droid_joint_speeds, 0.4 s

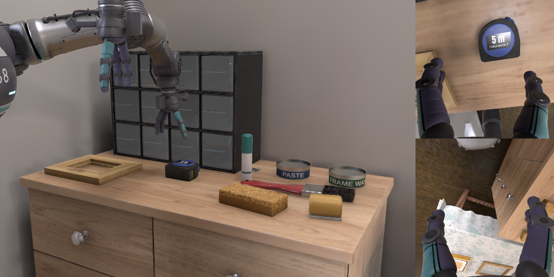R joints 147 -6 56 89 -26 -68 -28, 272 47 280, 0 0 -100, 0 100 0, 83, tips 0 -50 96, 8 49 97, -8 49 97. L joints 108 18 -62 78 65 -59 54, 280 489 116, 4 6 -100, 77 -64 -1, 83, tips 0 49 96, 8 -48 97, -8 -48 97. Torso joints 448. Camera 459 -580 331, -8 97 -21, 100 8 0

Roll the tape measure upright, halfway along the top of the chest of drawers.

[0.00, 0.00, 0.00, 0.00, 0.00, 0.00, 0.00, 0.00, 0.000, 0.000, 0.000, 0.000, 0.000, 0.000, 0.000, 0.000, 0.000, -0.45, 0.13, 0.17, -0.54, 0.12, 0.07, 0.84, 0.00, 0.000, 0.000, 0.000, 0.000, 0.000, 0.000, 0.000, 0.000, 0.000, 0.000]
